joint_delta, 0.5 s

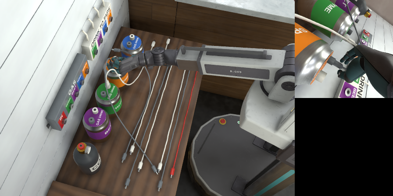R joints -11 72 80 108 -30 161, 761 224 984, 99 4 -16, -4 100 -1, 26, tips 15 28 122, 24 67 123, 5 71 122, -8 31 78, -18 32 70. Torso joints 708. Base. Camera 168 864 2155, 26 -42 -87, -85 -53 0

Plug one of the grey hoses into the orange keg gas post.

R502501486492495501501t500500500i500502500m501498501r500500500l501500500 B500500500
